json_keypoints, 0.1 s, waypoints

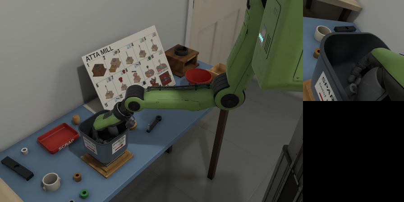R 521 -181 78, 0 0 -100, 100 -7 0, 26, tips 15 26 124, 24 67 125, 6 67 125, -10 40 67. Base. Camera 332 585 861, 3 -79 -61, -100 -6 2
{"arm": {"points": [521.4, -181.4, 198.4, 498.3, -179.6, 78.4, 544.2, -182.8, 78.4], "thumb": [15.0, 26.4, 124.4], "index": [23.6, 67.4, 125.4], "middle": [5.9, 67.3, 125.4], "ring": [-9.9, 40.1, 66.5]}, "base": [0.0, 0.0, 0.000]}

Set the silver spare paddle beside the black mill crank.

{"arm": {"points": [521.8, -181.4, 199.0, 505.1, -180.3, 79.0, 538.1, -182.6, 79.0], "thumb": [15.1, 32.9, 124.4], "index": [23.6, 59.7, 125.5], "middle": [5.9, 59.6, 125.5], "ring": [-9.2, 40.0, 66.1]}, "base": [-1.3, 0.0, 0.000]}
